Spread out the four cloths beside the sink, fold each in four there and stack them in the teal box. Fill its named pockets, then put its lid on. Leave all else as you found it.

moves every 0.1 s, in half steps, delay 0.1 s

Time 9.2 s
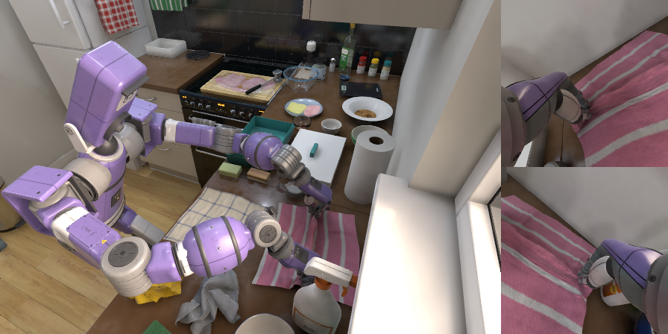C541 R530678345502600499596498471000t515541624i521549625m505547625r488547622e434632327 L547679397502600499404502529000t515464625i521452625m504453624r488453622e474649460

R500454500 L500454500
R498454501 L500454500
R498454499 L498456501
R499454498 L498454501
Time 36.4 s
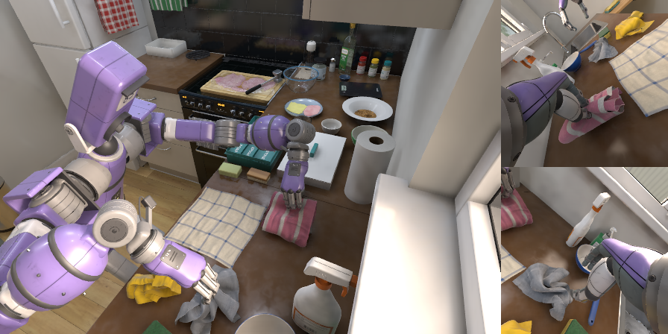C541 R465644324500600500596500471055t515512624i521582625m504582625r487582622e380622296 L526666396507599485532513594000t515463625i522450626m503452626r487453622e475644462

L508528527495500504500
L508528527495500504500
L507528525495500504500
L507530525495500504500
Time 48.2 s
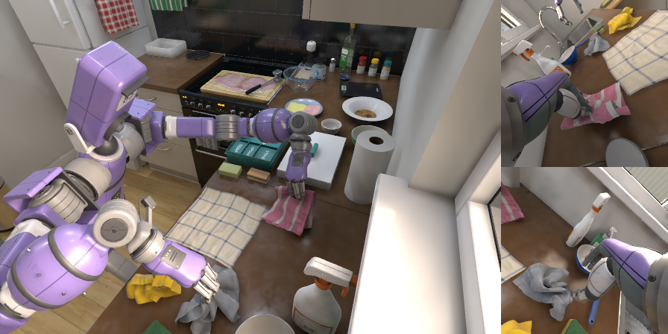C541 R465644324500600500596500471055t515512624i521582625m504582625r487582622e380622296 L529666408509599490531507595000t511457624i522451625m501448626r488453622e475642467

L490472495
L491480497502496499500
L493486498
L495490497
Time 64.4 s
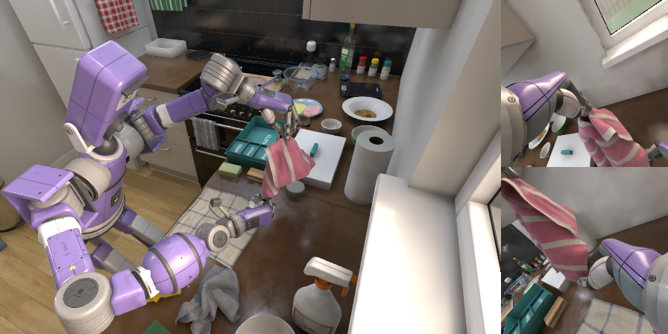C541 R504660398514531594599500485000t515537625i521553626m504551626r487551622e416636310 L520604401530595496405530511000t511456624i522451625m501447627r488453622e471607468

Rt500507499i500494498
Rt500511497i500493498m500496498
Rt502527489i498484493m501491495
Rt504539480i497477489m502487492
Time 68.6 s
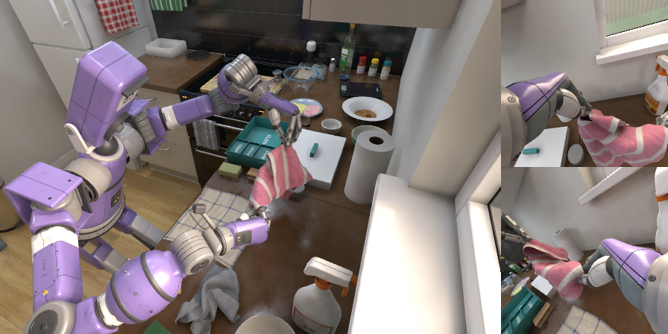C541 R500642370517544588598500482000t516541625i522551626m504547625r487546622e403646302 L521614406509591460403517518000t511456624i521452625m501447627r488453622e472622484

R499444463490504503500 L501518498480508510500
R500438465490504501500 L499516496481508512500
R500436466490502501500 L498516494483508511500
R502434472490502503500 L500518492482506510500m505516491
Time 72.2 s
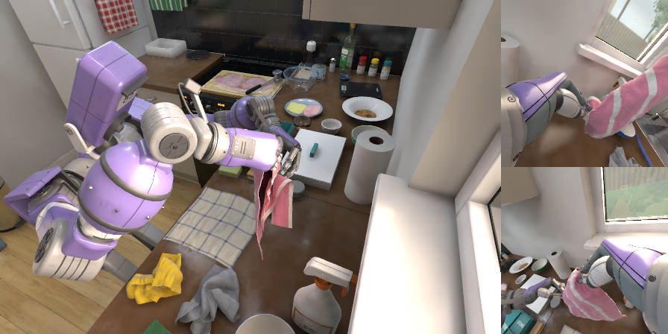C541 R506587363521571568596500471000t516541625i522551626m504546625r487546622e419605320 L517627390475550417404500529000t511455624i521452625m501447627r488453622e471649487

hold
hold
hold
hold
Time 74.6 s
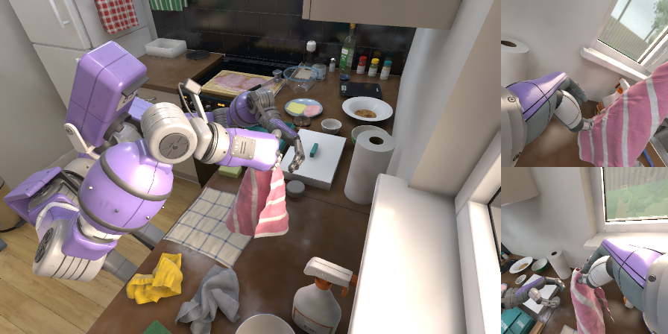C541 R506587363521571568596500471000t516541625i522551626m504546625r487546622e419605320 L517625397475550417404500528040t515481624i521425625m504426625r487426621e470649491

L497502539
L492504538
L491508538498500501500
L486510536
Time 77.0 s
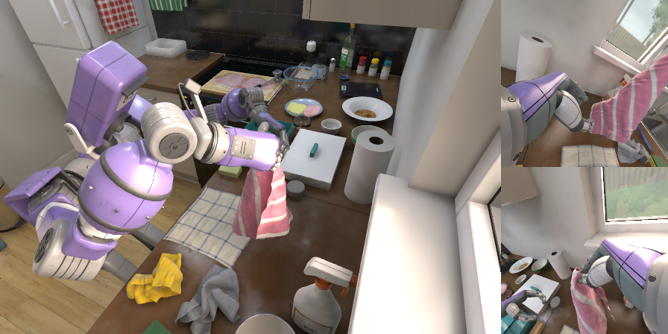C541 R506587363521571568596500471000t516541625i522551626m504546625r487546622e419605320 L509632418475547415404500529040t515481624i521425625m504426625r487426621e457655511

hold
hold
hold
hold
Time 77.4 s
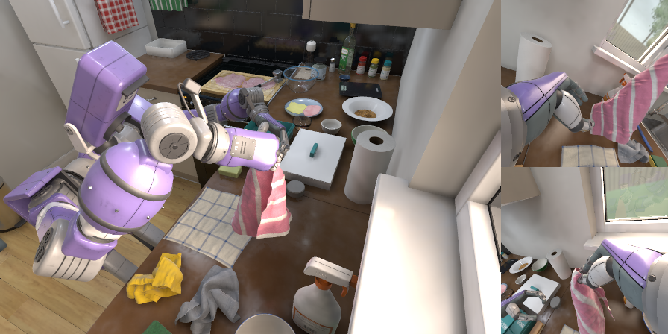C541 R506587363521571568596500471000t516541625i522551626m504546625r487546622e419605320 L509632418475547415404500529040t515481624i521425625m504426625r487426621e457655511

hold
hold
hold
hold
hold
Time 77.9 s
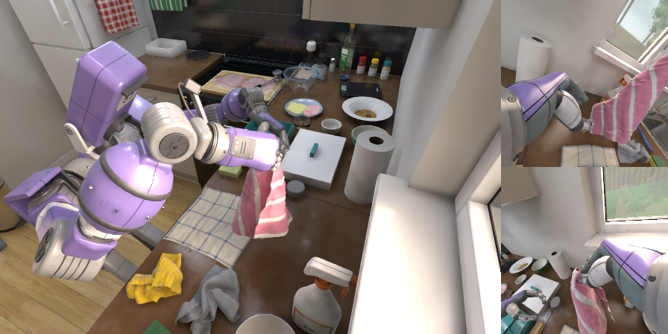C541 R506587363521571568596500471000t516541625i522551626m504546625r487546622e419605320 L509632418475547415404500529040t515481624i521425625m504426625r487426621e457655511

hold
hold
hold
hold
R502500499501504502500 L498502501500498500500
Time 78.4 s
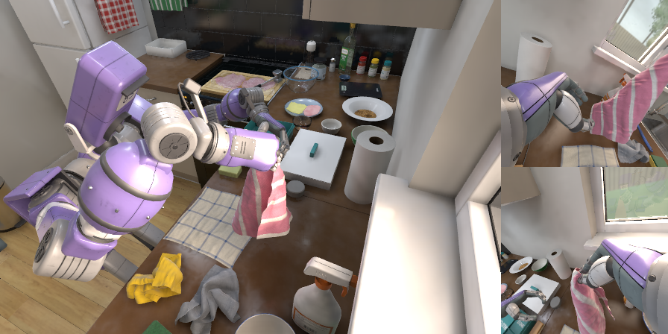C541 R506587363521571568596500471000t516541625i522551626m504546625r487546622e419605320 L509632418475547415404500529040t515481624i521425625m504426625r487426621e457655511

R502500499501508502500 L498500499502496499500
R502502499500512500500 L495500497502494499500
R504502499502516499500 L493500496502494499500
R506502498502520501500 L490500495502492499500
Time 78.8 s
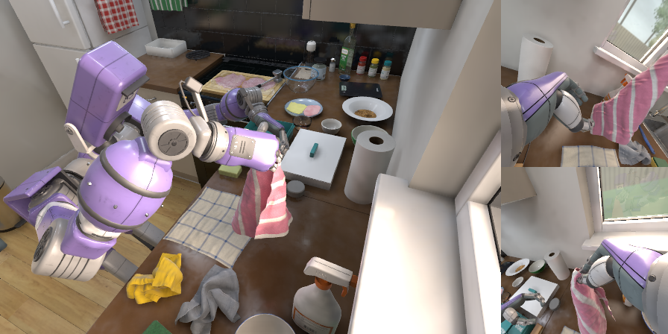C541 R506587363524571567594500466000t516541625i522551626m504546625r487546622e419604320 L509632417477548415403500526040t515481624i521425625m504426625r487426621e457654512

R506502498502522501500 L490500495504490499500e497488509
R506502498502522501500 L489500493504488499500
R506502498502522501500 L491500492504490499500
R506504498502524501500 L491500492504490501500
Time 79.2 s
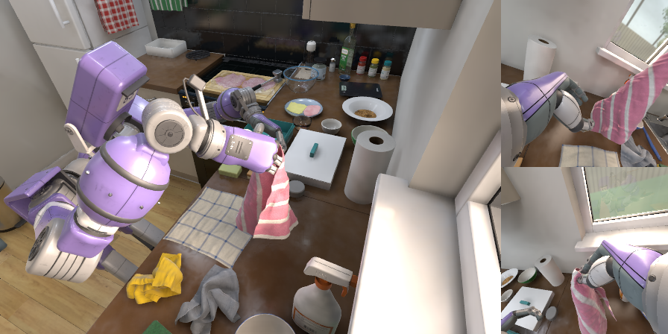C541 R508588362533570564588502452000t516541625i522551626m504546625r487546622e418603319 L507632416483550415402500519040t515481624i521425625m504426625r487426621e456653514

R506504498502524501500 L491500492504490501500
R506502498502524501500 L489500491504490499500
R506502500502522501500 L489502491504490499500
R506502500502522501500 L491502490504490499500
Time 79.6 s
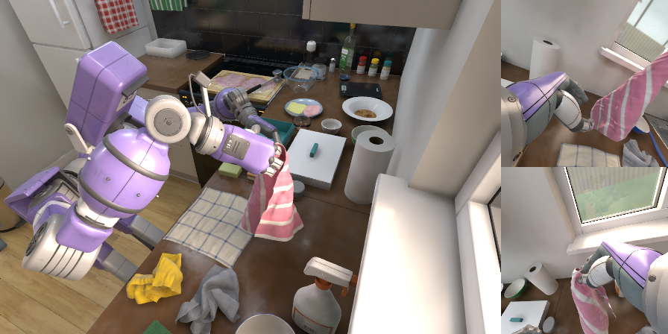C541 R510588362544569558578504437000t516541625i522551626m504546625r487546622e417602320 L505632414490552415401500512040t515481624i521425625m504426625r487426621e457651513

R506502500502524501500 L491502490504490501500
R504502501502524501500 L491502490504490501500
R504504499504524501500 L491500490504490499500
R504504499504524499500 L491500490502490499500
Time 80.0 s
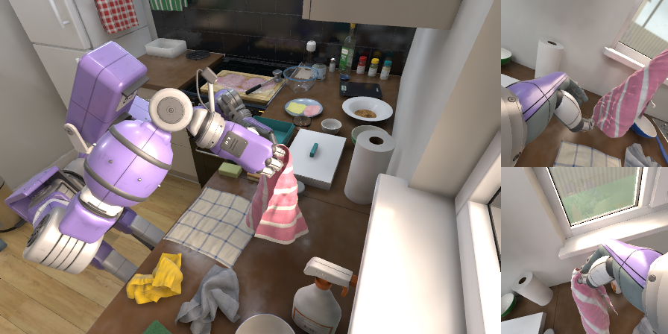C541 R511589362552568551566506425000t516541625i522551626m504546625r487546622e418599322 L503633412497555416400500504040t515481624i521425625m504426625r487426621e458651512

R504504501502522501500 L490502488502490501500
R504502501502522501500e503482516 L490502488504490501500
R506502500502524499500 L493502490504488499500
R504502501502524499500 L492502488504488499500
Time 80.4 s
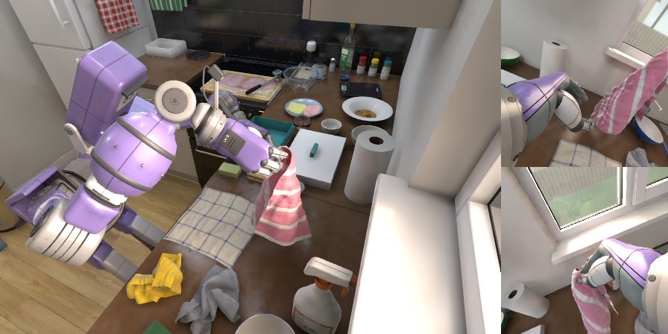C541 R512590361560567543552508415000t516541625i522551626m504546625r487546622e419597325 L502633410503557418400500496040t515481624i521425625m504426625r487426621e460650509

R504504501504522501500 L492502488504490501500
R504502499504522501500 L492502488504490501500
R504502501504524501500 L492502488504490501500
R504502501502524499500 L492502486504490501500
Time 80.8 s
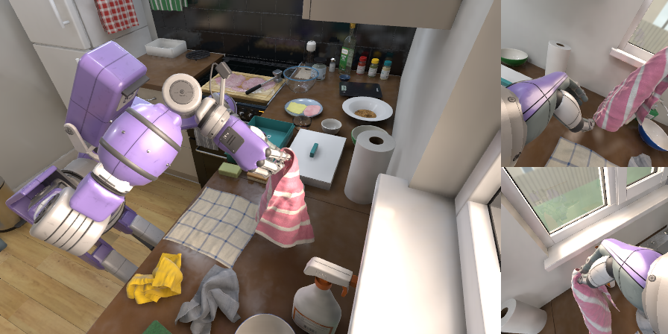C541 R514590361567566534537511408000t516541624i522551626m504546625r487546622e420594328 L500634408510559420401500488040t515481624i521425625m504426625r487426621e463649505

R505504503502524499500 L490502486504490501500
R504504501504524499500 L492504486502490501500
R504502501504522499500 L492504486502490501500
R504502501504522501500 L492504486504490501500
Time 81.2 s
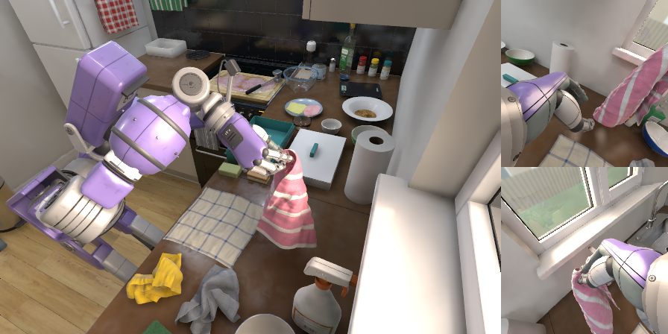C541 R515591361573565523520513403000t516541624i522551626m504546625r487546622e423592334 L499634405516561422402500480040t515481624i521425625m504426625r487426621e466648499

R504502501504524501500 L491502484504490501500
R504504501504524499500 L493504483502490501500
R504504501504522499500 L491504484502490501500
R504502501504522499500 L492504486504490501500
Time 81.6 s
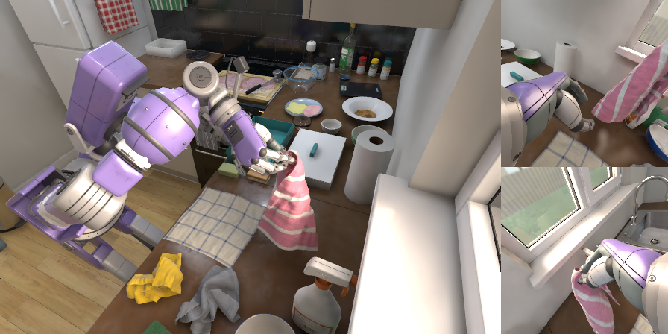C541 R516591360576564512503516401000t516542624i522551626m504546625r487546622e426591340 L497635402521563425404499473040t515481624i521425625m504426625r487426621e469647493

R503502503504524499500 L491504484504490501500
R502504501502522499500 L493504483504490501500e512486471
R504502501502520499500 L493504485502490501500
R504502501502516499500 L495502489502492499500
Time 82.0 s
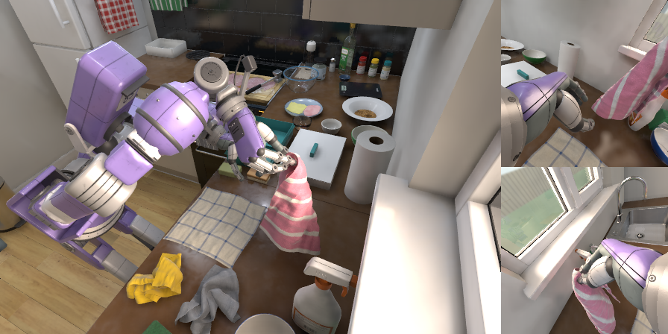C541 R517592360577563501486519403000t516542624i522552626m504546625r487546622e428590346 L495636398526566429406500466040t515481624i521425625m504426625r487426621e472645486

R502502501502514499500 L495502489502494499500
R500502500502510499500 L497502490502496501500
R500500500502508499500 L498502494e501486498
hold
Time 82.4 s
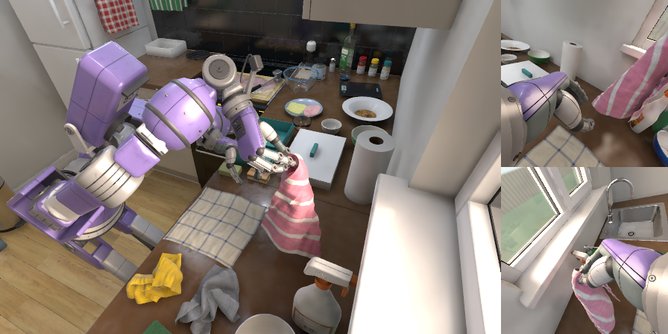C541 R517592360577563494476520405000t516542624i522552626m504546625r487546622e430590352 L495637396529567432408500461040t515481624i521425625m504426625r487426621e473643482

hold
hold
hold
L500500500500498500500
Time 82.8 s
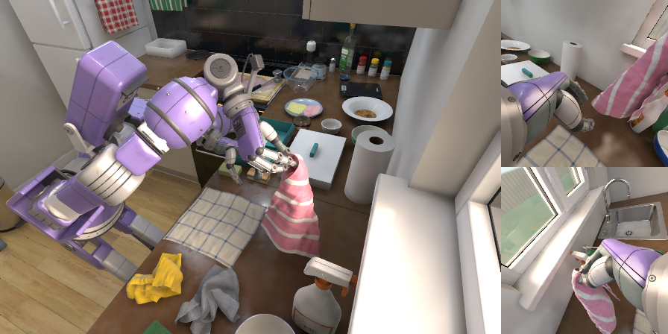C541 R517592360577563493475521405000t516542624i522552626m504546625r487546622e430590352 L495637396529567432408500461040t515481624i521425625m504426625r487426621e473642482

hold
L500500500500500500500
hold
hold
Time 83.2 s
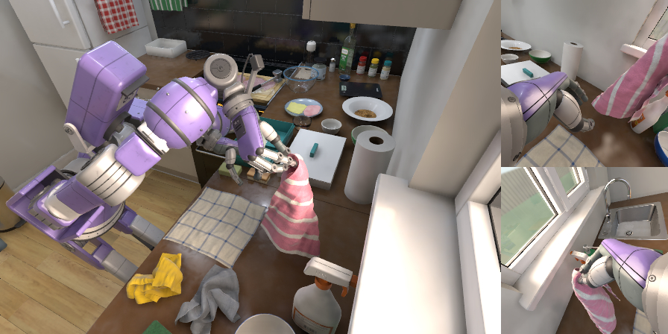C541 R517592360577563493475521405000t516542624i522552626m504546625r487546622e430590352 L495637396530567432408500460040t515481624i521425625m504426625r487426621e473642482

hold
hold
hold
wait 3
L498500492t500498500i500502500m500503500r500502500
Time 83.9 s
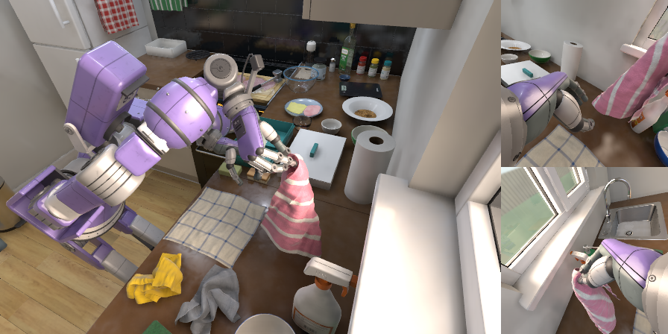C541 R517592360577563493475521405000t516542624i522552626m504546625r487546622e430590352 L495637396529567432408500460040t515481624i521425625m504426625r487426621e473642482

L497502484498498499500t500497500i500501500m500501500r500503500
L496506474495496497500t501486498i500507499m500504499
L494508466493494496500t500500501i500500501m500501500
L497508461493494496500t501491498i500506499m500504499
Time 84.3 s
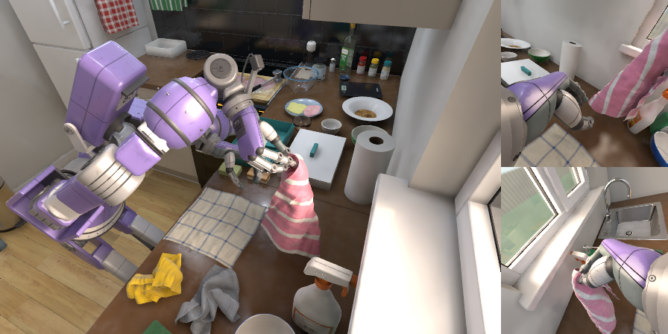C541 R517592360577563493475521405000t516542624i522552626m504546625r487546622e430590352 L494638392532565431409500459029t515473623i521429625m504429625r487428621e474643479

L498508457493494496500t500505501i500499501m500500501
L501508454493494496500e504502457
L503508453493494498500e504500457
L503508455493494498500m500499500e502500458
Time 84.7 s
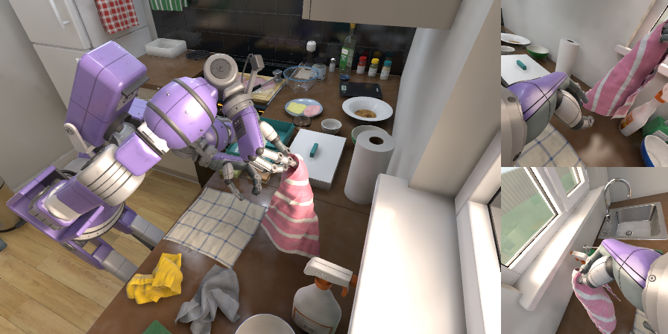C541 R517592360577563493475521405000t516542624i522552626m504546625r487546622e430590352 L494639382537560429411500454032t515476624i521429626m504429626r487429621e475644469

L506506458495494497500
L508504458498496499500
L511504459500496500500
L513504461500496500500
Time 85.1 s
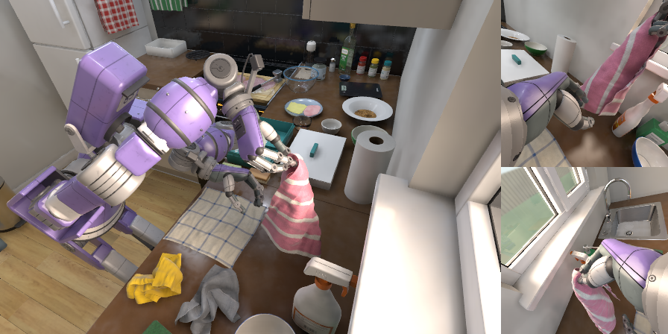C541 R517592360577563493475521405000t516542624i522552626m504546625r487546622e430590352 L496641373540558429413500451033t515477624i521429626m504429625r487429621e475644460

L517504459
L520502463499498498500
L519502467499498498500
L519502471500498500500
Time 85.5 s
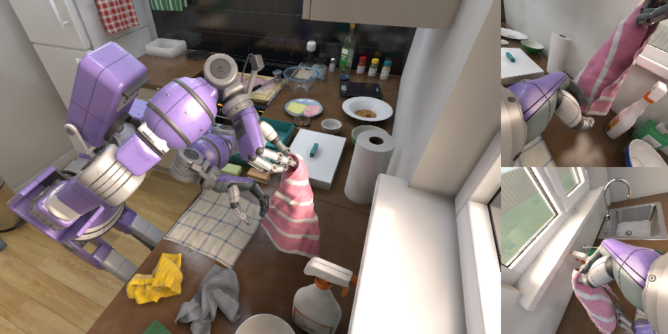C541 R517592360577563493475521405000t516542624i522552626m504546625r487546622e430590352 L500641365542557430414500449033t515477624i521429626m504429625r487429621e474644453

L516502476e497492482
L512500484e499490490
L509500489
hold
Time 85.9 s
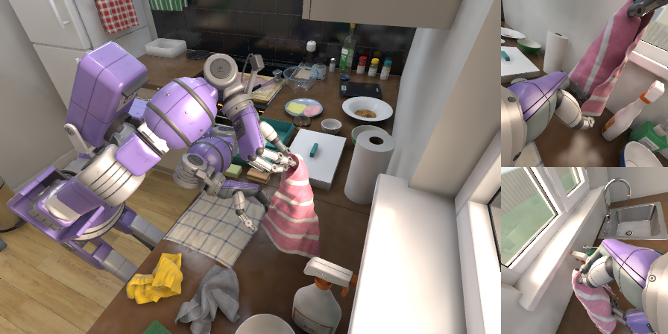C541 R517592360577563493475521405000t516542624i522552626m504546625r487546622e430590352 L503642360542558430414500448033t515477624i521429626m504429625r487429621e474643449

hold
hold
L500500500500498500500
hold
hold
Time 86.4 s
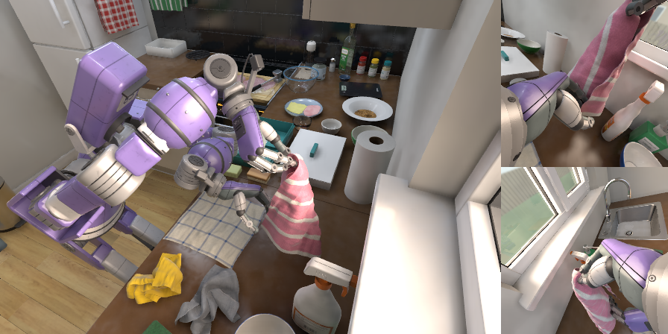C541 R517592360577563493475521405000t516542624i522552626m504546625r487546622e430590352 L503642360543558430415500448033t515477624i521429626m504429625r487429621e474643448

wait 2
Lt500499500i500503500m500501500
Lt500495500i500507500m500505500r500504500
hold
Lt500495500i500507500m500505500r500504500
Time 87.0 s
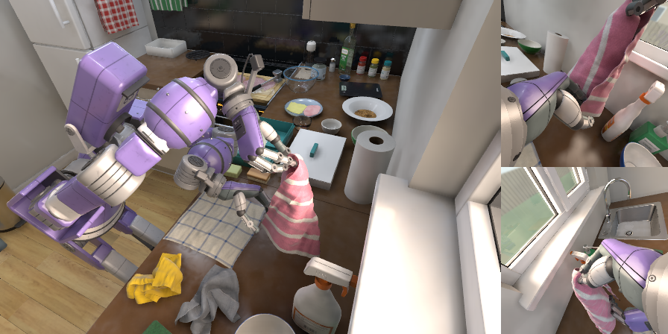C541 R517592360577563493475521405000t516542624i522552626m504546625r487546622e430590352 L503642360543558430415500448027t515475624i521433626m504431625r487430621e473642448

Lt500496500i500507500m500505500r500504500
Lt500496500i500507500m500505500r500504500
Lt500496500i500507499m500505500r500504500
Lt500496500i500507499m500505500r500504500
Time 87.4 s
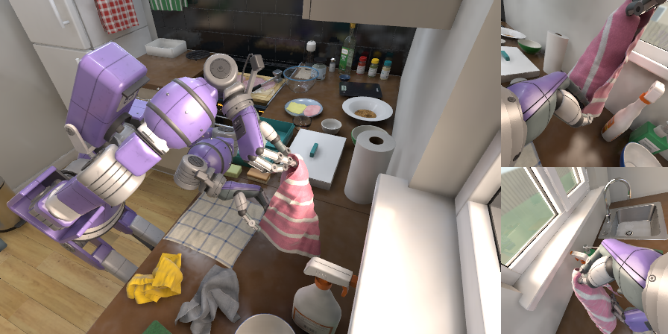C541 R517592360577563493475521405000t516542624i522552626m504546625r487546622e430590352 L503642360543558430415500448015t515469624i521441626m504438626r487436621e473642448

Lt500496500i500506500m500505500r500504500
Lt499496500i500505500m500506500r500504500
Lt499495500i500506499m500506500r500504500
Lt500495500i500506499m500506500r500504500
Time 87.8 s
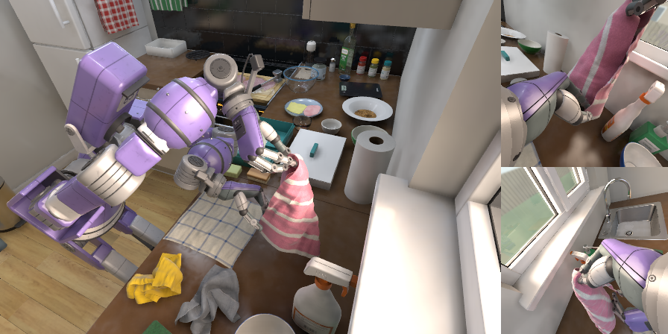C541 R517592360577563493475521405000t516542624i522552626m504546625r487546622e430590352 L503642360543558430415500448003t515465624i521449626m504444626r487440621e473642448

Lt500495500m500506500r500505500
Lt500494500m500506500r500505500
Lt500492499m500505499r500505500
Lt502485495i499508497m500504498r500508500
